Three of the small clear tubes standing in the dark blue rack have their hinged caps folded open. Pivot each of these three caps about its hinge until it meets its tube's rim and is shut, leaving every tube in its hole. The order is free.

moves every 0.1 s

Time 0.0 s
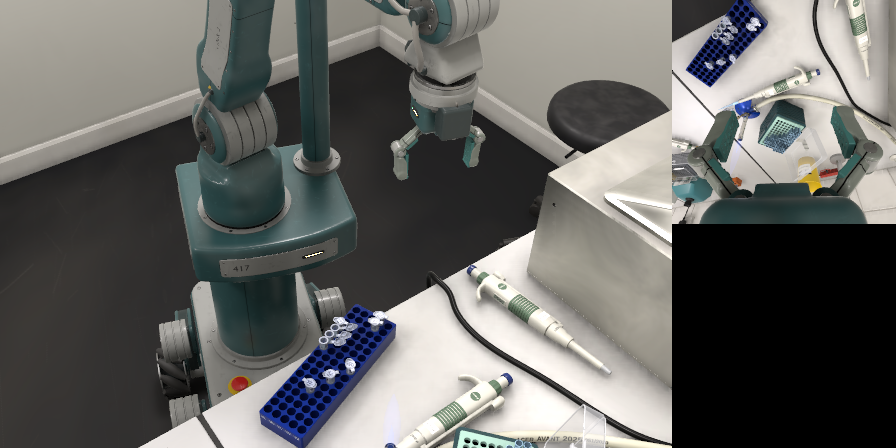C542 R521632415500600499596500528070

R498498501500500500460
R496503500501497500460
R491511498502494501460
R486520496503490503460
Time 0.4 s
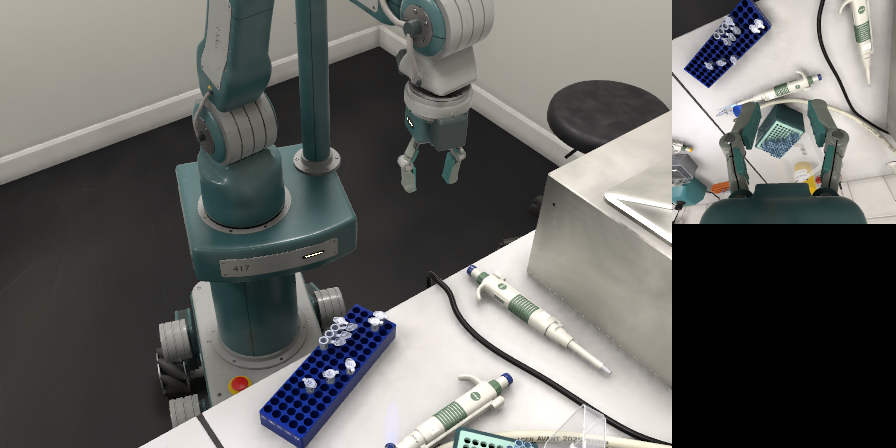C542 R519635414498600501594501534030

R482526496504486504460
R481530495505484504500
R481531495505484504500
R482531495505484505500
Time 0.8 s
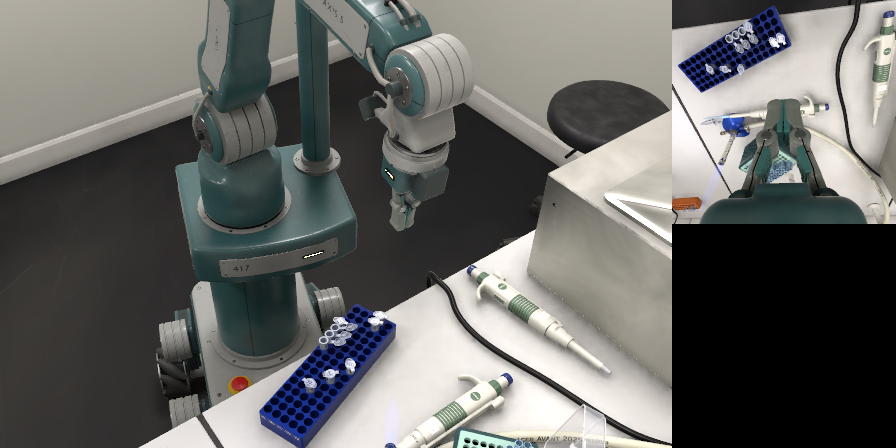C542 R512649411491599508584504555000

R482530495505484505500
R483532495505483504500
R483532496505484504500
R484532496505484504500
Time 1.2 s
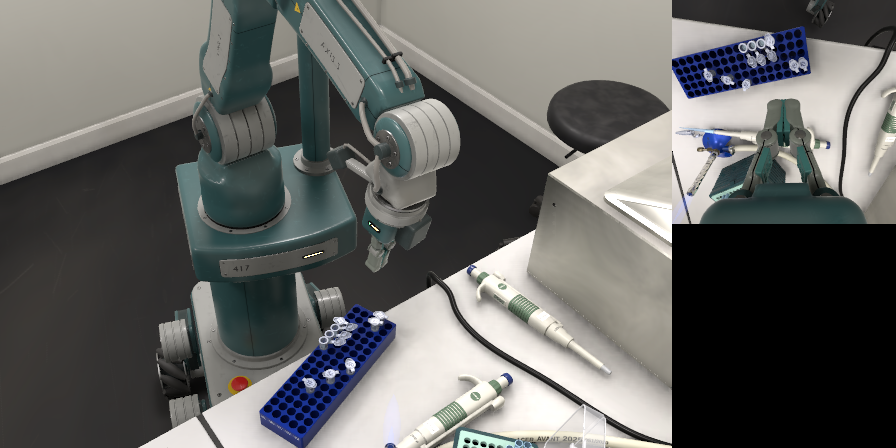C542 R505664409482598512567504574000

R485532496505484504500
R486532497505484504500
R487532497505484505500
R489528498504486504500
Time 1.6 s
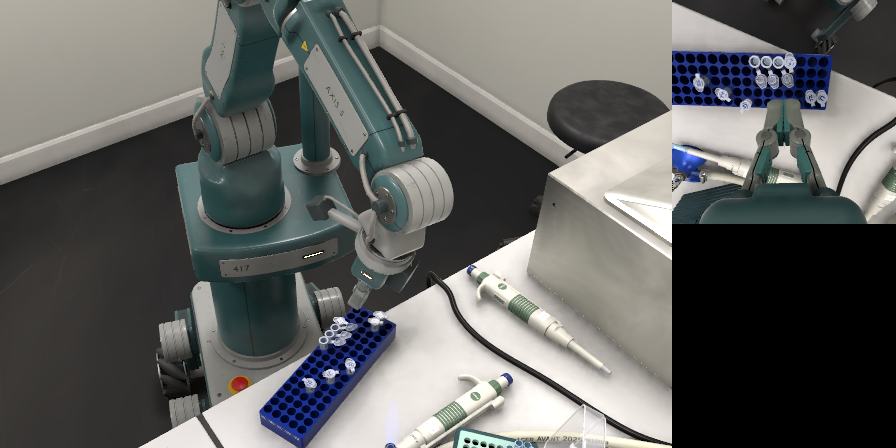C542 R500679407472595514547501588000

R491522499503489503500
R494512499501494501500
hold
R499499501500499500500
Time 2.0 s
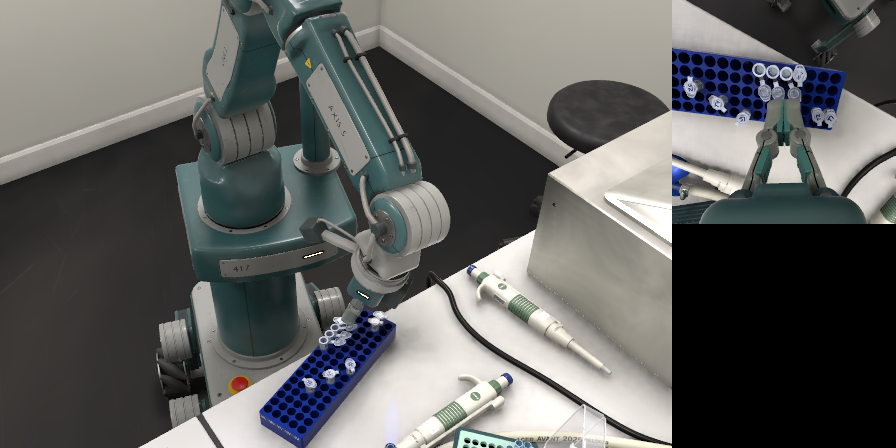C542 R498684406469594514540500591000

hold
hold
R502504495
R507512488500499500500
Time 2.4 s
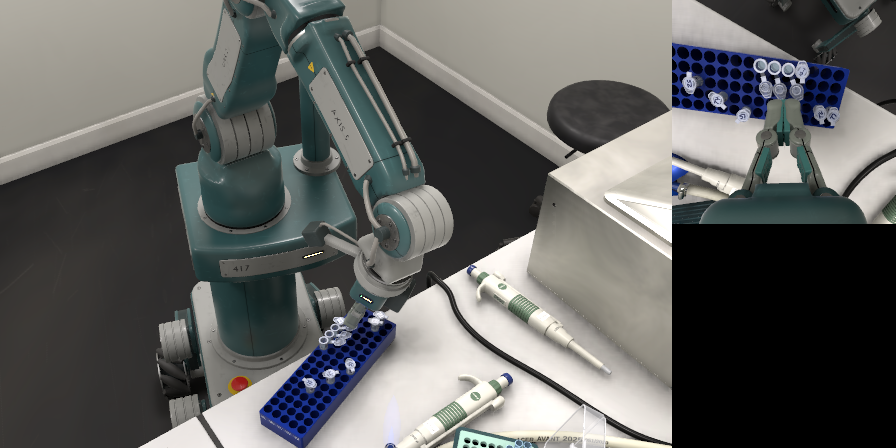C542 R499685405469594514540500592000

R506516489
R502514496
R498511500
R496508501
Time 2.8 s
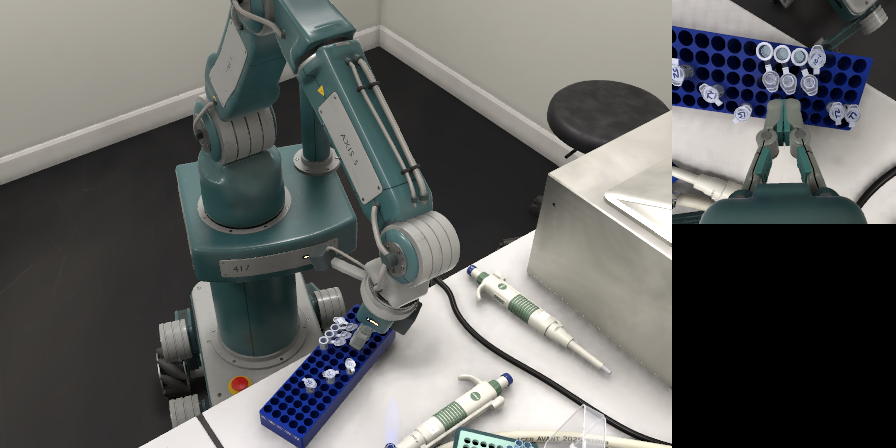C542 R500692402468594514539500592000

R495506502
R496504502
R496502501
R495499501
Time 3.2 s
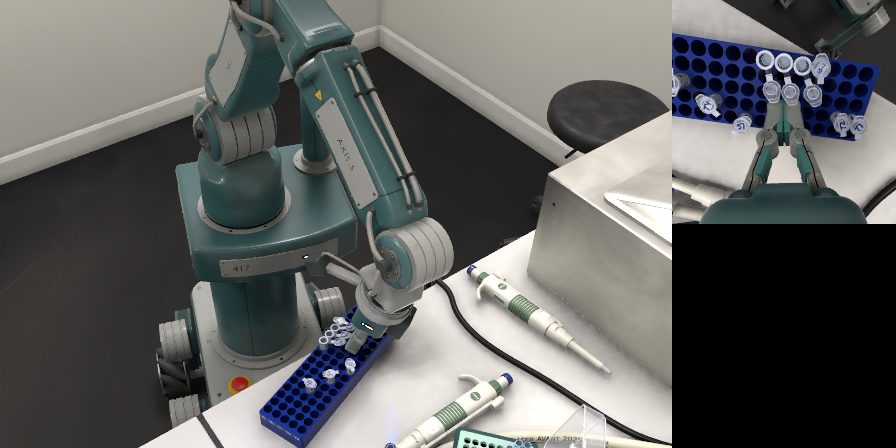C542 R499694403468594514539500592000

R495497502
R495496502
R496496502
R496495501
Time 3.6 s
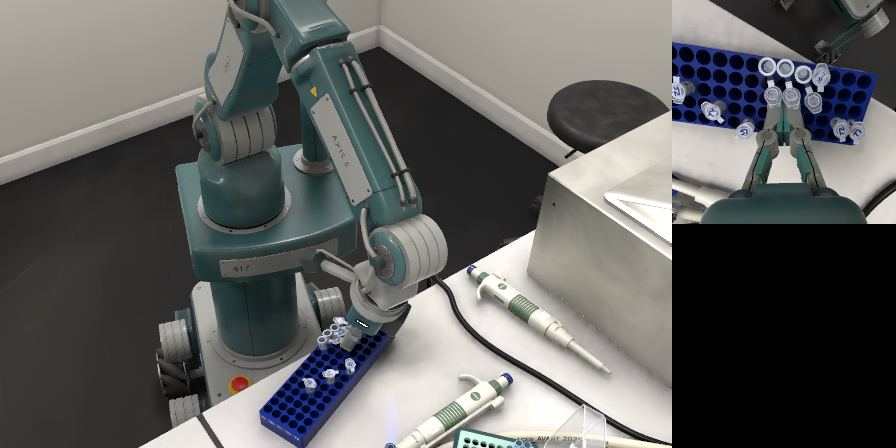C542 R497693403468594514539500592000

R497495501
R498495501
R498495501499499499500
R497494501499499498500
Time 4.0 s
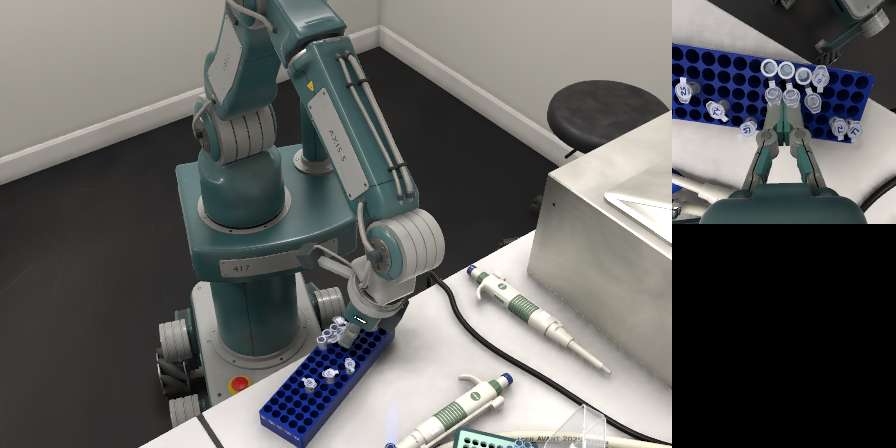C542 R497691403469594512538500592000

R497494501499500497500
R497495501498501496500
R497495501498500495500
R497494501498500495500
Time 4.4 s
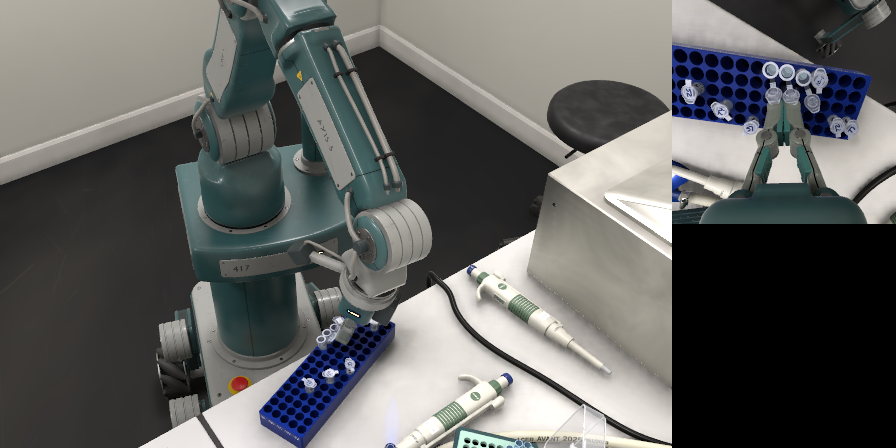C542 R496690403475596511538500592000

R497494501497500493500
R496495502495500489500
R495496502493500486500
R494495502493500485500
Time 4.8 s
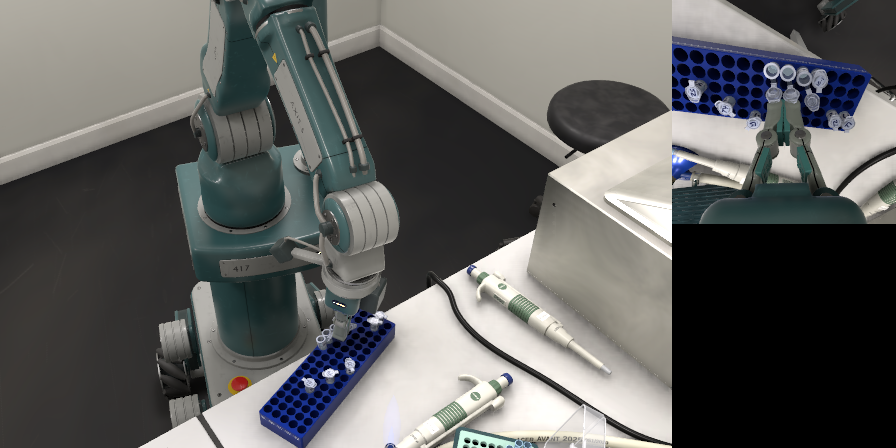C542 R495688404492600503538500592000

R494496502493500484500
R494497503493500483500
R494498503494500484500
R494498502494500486500
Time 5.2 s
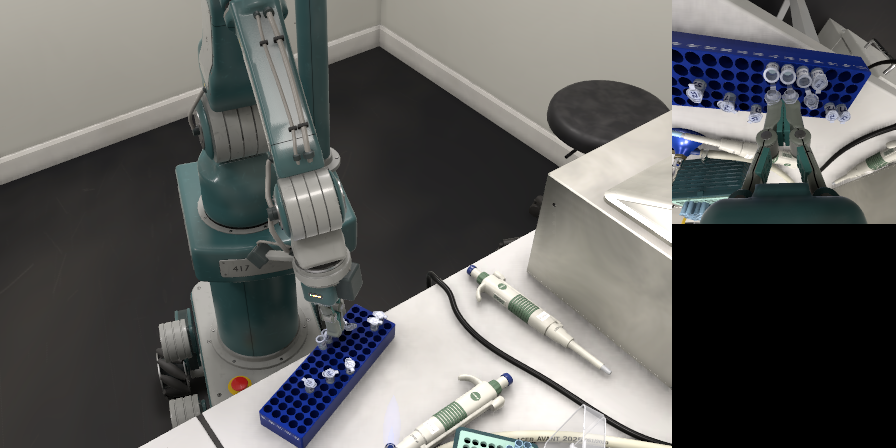C542 R493688405516599494538500592000

R494498502494500488500
R494498502495501490500
R494500502497501493500
R495501502
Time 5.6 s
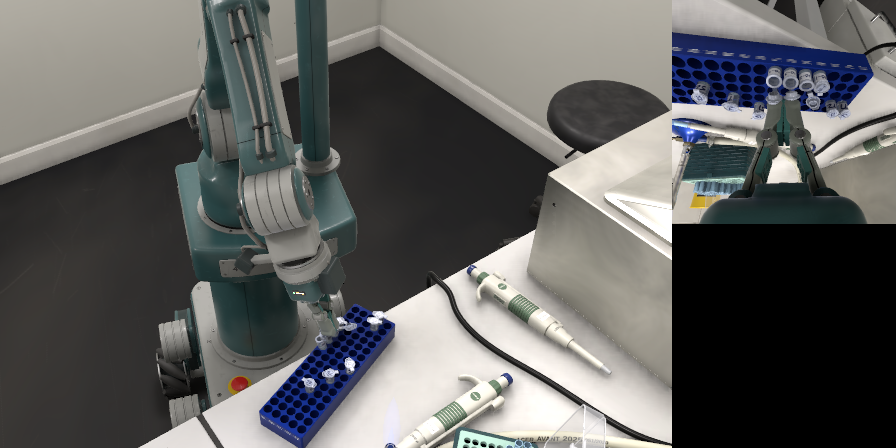C542 R490688405528595488539500592000

R496502502
R496503502
R495504502
R495504502
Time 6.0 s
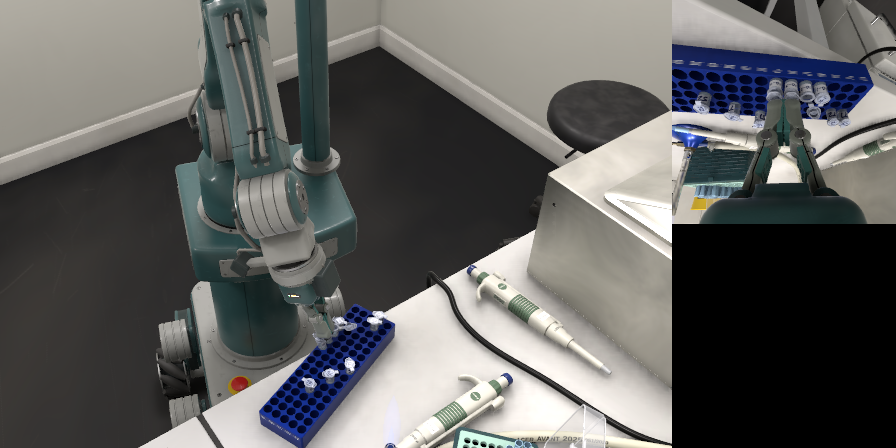C542 R489690406528595488539500592000

R496505502
R497507502
R499510501
R500514501
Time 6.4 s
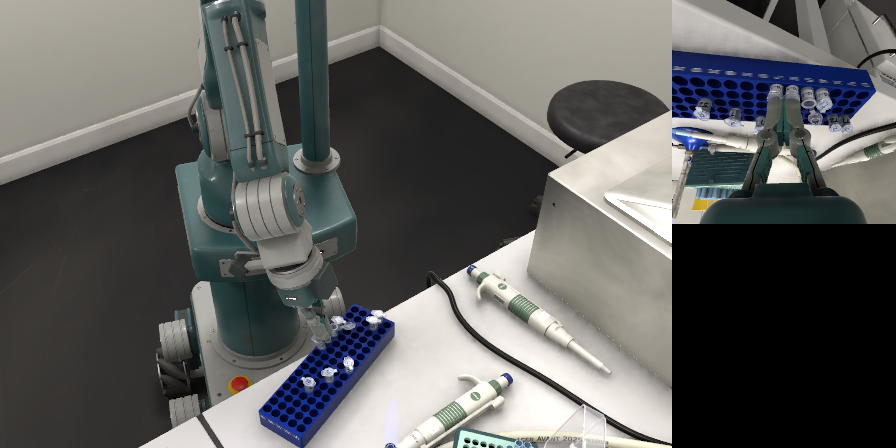C542 R489691405528595487539501592000

R500515501
R500513502501499500500
R500507502
R499497502
